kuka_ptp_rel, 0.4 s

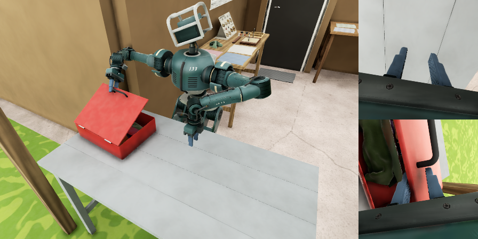R joints 105 95 -85 132 91 -58 -58, 422 -308 233, 67 32 -67, 71 1 71, 27. L joints 119 52 -121 109 105 -78 -39, 436 247 117, -1 -1 -100, -100 -1 1, 40. Torso joints 358. Base. Camera 1109 620 833, -66 -45 -60, -54 84 -2

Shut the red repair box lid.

R: PTP_REL {A1 0.15, A2 -1.53, A3 0.79, A4 0.59, A5 -3.12, A6 -2.29, A7 4.02}
R: GRIP(27.2)
L: PTP_REL {A1 -0.29, A2 -0.26, A3 -0.02, A4 -0.56, A5 0.10, A6 0.07, A7 -0.34}
SET_base({forward -0.2, left -0.3, turn_left -0.07})
